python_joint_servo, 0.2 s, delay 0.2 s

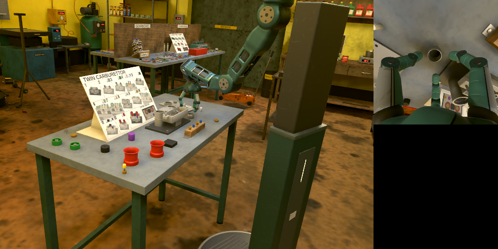R joints -8 23 81 -38 -91 -110, 532 -5 62, 0 0 -100, -39 92 0, 63, tips 0 -40 152, 35 20 153, -35 20 153. Torso joints 811. Base. Camera -660 1031 545, 71 -61 -35, -63 -78 7
arm.servo_j([-0.139, 0.402, 1.409, -0.669, -1.591, -1.925])
arm.gripper.move(0.063)
arm.move_thumb(0.000, -0.040, 0.152)
arm.move_index(0.035, 0.020, 0.153)
arm.move_middle(-0.035, 0.020, 0.153)
torso.move(0.811)
base.move(0.000, 0.000, 0.000)

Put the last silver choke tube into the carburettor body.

arm.servo_j([-0.126, 0.393, 1.380, -0.668, -1.550, -1.911])
arm.move_index(0.034, 0.020, 0.153)
arm.move_middle(-0.034, 0.020, 0.153)
